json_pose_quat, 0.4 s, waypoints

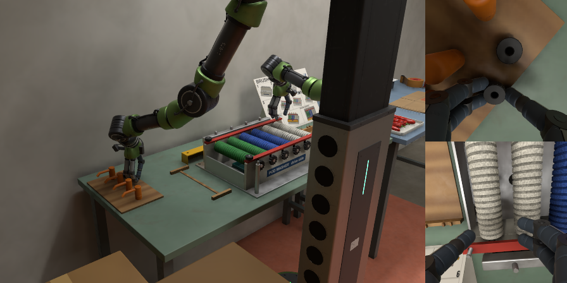R 403 -300 165, 0 0 -100, 0 100 0, 53, tips 0 -35 145, 12 35 147, -12 35 147. L 555 359 17, 0 0 -100, 50 -86 0, 19, tips 0 18 144, 12 -18 146, -12 -18 146. Base. Camera -655 990 719, 71 -59 -39, -65 -76 0
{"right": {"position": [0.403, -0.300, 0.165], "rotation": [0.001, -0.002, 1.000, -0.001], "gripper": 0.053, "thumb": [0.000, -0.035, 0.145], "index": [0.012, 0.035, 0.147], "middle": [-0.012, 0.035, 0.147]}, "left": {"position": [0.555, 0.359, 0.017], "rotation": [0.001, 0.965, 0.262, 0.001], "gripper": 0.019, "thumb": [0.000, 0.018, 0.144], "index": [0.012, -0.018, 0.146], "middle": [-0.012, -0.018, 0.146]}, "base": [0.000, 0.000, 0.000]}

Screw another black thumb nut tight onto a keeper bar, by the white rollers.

{"right": {"position": [0.399, -0.310, 0.165]}, "left": {"position": [0.553, 0.353, 0.025], "rotation": [0.002, 0.965, 0.262, 0.001], "gripper": 0.004, "thumb": [0.000, 0.008, 0.141], "index": [0.012, -0.008, 0.143], "middle": [-0.012, -0.008, 0.143]}}
